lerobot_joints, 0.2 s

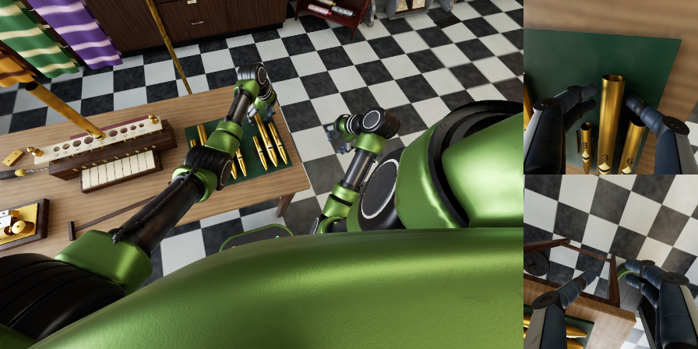R joints 40 -6 129 35 -98 125, 392 -407 71, 5 -8 -100, -90 -43 -1, 39, tips 0 -29 145, 12 28 146, -12 27 146. L joints -34 45 49 22 -78 125, 612 -156 31, -1 22 -98, 4 -98 -22, 39, tips 0 29 145, 12 -27 147, -12 -27 146. Torso joints 551. Base. Head -16 68. Camera 88 -18 751, 36 -10 -93, -28 -96 0
{"right_j1.pos": 40.2, "right_j2.pos": -5.7, "right_j3.pos": 129.2, "right_j4.pos": 34.8, "right_j5.pos": -97.7, "right_j6.pos": 125.4, "right_grip.pos": 31, "right_thumb_x.pos": 0.0, "right_thumb_y.pos": -29.0, "right_thumb_z.pos": 145.1, "right_index_x.pos": 11.5, "right_index_y.pos": 27.7, "right_index_z.pos": 146.4, "right_middle_x.pos": -11.5, "right_middle_y.pos": 27.3, "right_middle_z.pos": 146.4, "left_j1.pos": -33.8, "left_j2.pos": 45.2, "left_j3.pos": 49.4, "left_j4.pos": 22.4, "left_j5.pos": -78.5, "left_j6.pos": 124.5, "left_grip.pos": 31, "left_thumb_x.pos": 0.0, "left_thumb_y.pos": 28.6, "left_thumb_z.pos": 144.9, "left_index_x.pos": 11.5, "left_index_y.pos": -27.3, "left_index_z.pos": 146.6, "left_middle_x.pos": -11.5, "left_middle_y.pos": -27.3, "left_middle_z.pos": 146.4, "t1.pos": 550.9, "forward.pos": 0.0, "left.pos": 0.0, "turn_left.pos": 0.0, "pan.pos": -16.0, "tilt.pos": 68.2}

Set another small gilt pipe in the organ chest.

{"right_j1.pos": 40.2, "right_j2.pos": -5.7, "right_j3.pos": 129.2, "right_j4.pos": 34.8, "right_j5.pos": -97.7, "right_j6.pos": 125.4, "right_grip.pos": 31, "right_thumb_x.pos": 0.0, "right_thumb_y.pos": -29.1, "right_thumb_z.pos": 145.0, "right_index_x.pos": 11.5, "right_index_y.pos": 27.5, "right_index_z.pos": 146.3, "right_middle_x.pos": -11.5, "right_middle_y.pos": 27.3, "right_middle_z.pos": 146.0, "left_j1.pos": -33.9, "left_j2.pos": 45.3, "left_j3.pos": 49.3, "left_j4.pos": 22.4, "left_j5.pos": -78.4, "left_j6.pos": 124.5, "left_grip.pos": 22, "left_thumb_x.pos": 0.0, "left_thumb_y.pos": 21.6, "left_thumb_z.pos": 145.0, "left_index_x.pos": 11.5, "left_index_y.pos": -19.3, "left_index_z.pos": 146.6, "left_middle_x.pos": -11.5, "left_middle_y.pos": -19.3, "left_middle_z.pos": 146.4, "t1.pos": 550.9, "forward.pos": 0.0, "left.pos": 0.0, "turn_left.pos": 0.0, "pan.pos": -16.0, "tilt.pos": 68.2}
